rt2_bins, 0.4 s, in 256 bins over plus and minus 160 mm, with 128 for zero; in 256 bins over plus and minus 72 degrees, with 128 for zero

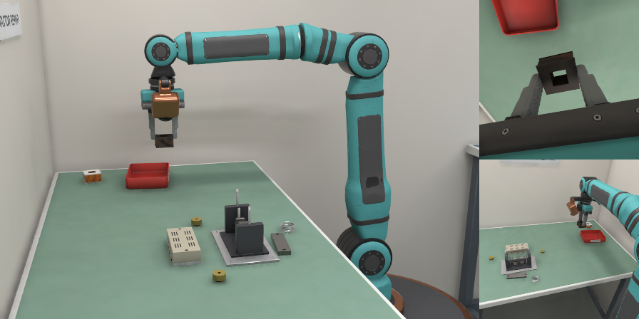R 647 5 1028, 0 1 -100, -100 -8 0, 47. Camera 650 1530 1359, -13 -96 -26, -99 14 0

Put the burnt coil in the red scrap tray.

0 155 63 111 128 128 128 164
